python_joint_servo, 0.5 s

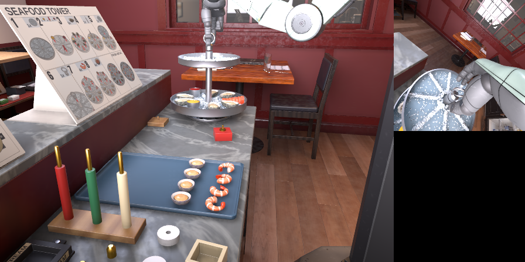R joints 61 36 88 -35 -104 52, 299 -612 297, 0 -1 -100, -61 -79 0, 63, tips 19 15 149, 30 98 150, 8 97 150, -14 49 80. Torso joints 782. Base. Camera 959 430 404, -47 -81 -36, -86 50 0
arm.servo_j([1.064, 0.621, 1.537, -0.606, -1.811, 0.909])
arm.gripper.move(0.063)
arm.move_thumb(0.019, 0.015, 0.149)
arm.move_index(0.030, 0.098, 0.150)
arm.move_middle(0.008, 0.097, 0.150)
arm.move_ring(-0.014, 0.049, 0.080)
torso.move(0.782)
base.move(0.000, 0.000, 0.000)

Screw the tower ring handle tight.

arm.servo_j([1.087, 0.660, 1.536, -0.603, -1.832, 0.871])
arm.gripper.move(0.069)
arm.move_thumb(0.020, 0.012, 0.149)
arm.move_index(0.030, 0.101, 0.150)
arm.move_middle(0.008, 0.100, 0.150)
arm.move_ring(-0.013, 0.048, 0.079)
